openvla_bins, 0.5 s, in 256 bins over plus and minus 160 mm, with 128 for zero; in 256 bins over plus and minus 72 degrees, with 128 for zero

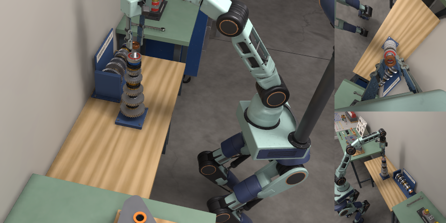R -122 -264 1351, -9 73 68, -75 39 -53, 36. Base. Camera 1136, 9 -73 -68

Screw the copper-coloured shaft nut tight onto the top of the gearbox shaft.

126 141 139 128 128 128 50 128 128 128
